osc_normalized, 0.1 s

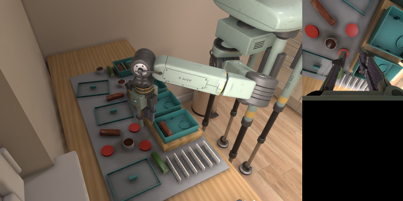R 681 121 108, 0 0 -100, -92 -39 0, 33. Base. Camera 897 640 715, -31 -67 -67, -90 43 0

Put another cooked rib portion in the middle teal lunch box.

[0.073, -0.039, 0.001, -0.006, 0.002, 0.099, 0.44, 0.000, 0.000, 0.000]
